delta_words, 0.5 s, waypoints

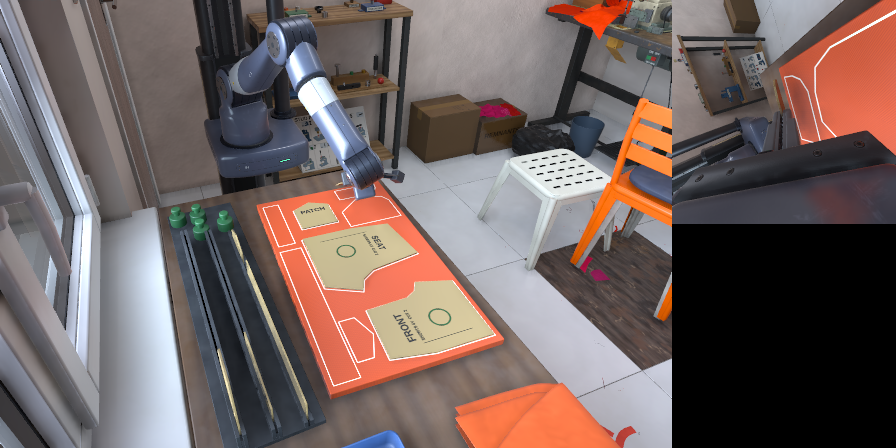R 56 656 1045, -1 61 79, 21 77 -60, 2. Base. Camera 1450, 0 61 79, 100 0 0

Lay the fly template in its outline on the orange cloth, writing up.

R left 2 down 14 close 2 B500500500
